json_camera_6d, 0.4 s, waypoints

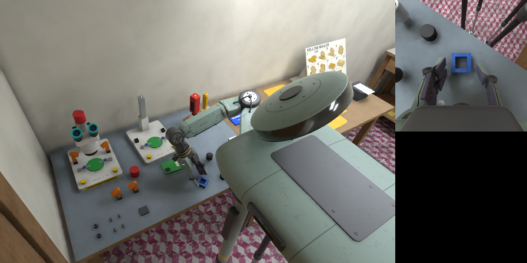R 8 214 1223, 43 79 44, -43 61 -67, 63. Base. Camera 1036, 6 -72 -69
{"arm": {"position": [0.008, 0.214, 1.223], "rotation": [0.798, -0.098, -0.595, -0.427, 0.605, -0.672], "gripper": 0.063}, "base": [0.000, 0.000, 0.000]}

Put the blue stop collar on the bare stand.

{"arm": {"position": [0.008, 0.219, 1.228], "rotation": [0.799, -0.096, -0.594, -0.423, 0.612, -0.668], "gripper": 0.018}, "base": [0.000, 0.000, 0.000]}
